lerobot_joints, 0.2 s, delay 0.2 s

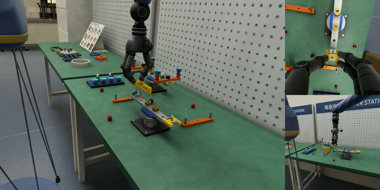R joints 98 53 -114 129 -73 -8 -19, 564 -279 171, 1 -1 -100, -100 -6 -1, 24, tips 0 -23 176, 15 24 178, -15 24 178. Torso joints 836. Base. Camera 152 -1046 446, 46 80 -38, 88 -48 6
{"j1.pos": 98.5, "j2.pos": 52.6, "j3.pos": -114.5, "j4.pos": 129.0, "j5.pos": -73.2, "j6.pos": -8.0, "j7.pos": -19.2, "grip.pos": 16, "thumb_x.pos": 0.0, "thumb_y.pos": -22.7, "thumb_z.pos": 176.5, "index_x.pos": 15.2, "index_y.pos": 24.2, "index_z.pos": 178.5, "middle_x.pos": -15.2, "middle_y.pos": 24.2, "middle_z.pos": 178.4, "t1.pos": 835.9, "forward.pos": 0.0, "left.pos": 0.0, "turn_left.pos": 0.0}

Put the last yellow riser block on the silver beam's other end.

{"j1.pos": 97.5, "j2.pos": 52.4, "j3.pos": -115.1, "j4.pos": 128.5, "j5.pos": -72.6, "j6.pos": -8.7, "j7.pos": -18.0, "grip.pos": 6, "thumb_x.pos": 0.0, "thumb_y.pos": -6.6, "thumb_z.pos": 170.5, "index_x.pos": 15.2, "index_y.pos": 10.6, "index_z.pos": 174.2, "middle_x.pos": -15.2, "middle_y.pos": 10.7, "middle_z.pos": 174.1, "t1.pos": 837.2, "forward.pos": 0.0, "left.pos": 0.0, "turn_left.pos": 0.0}
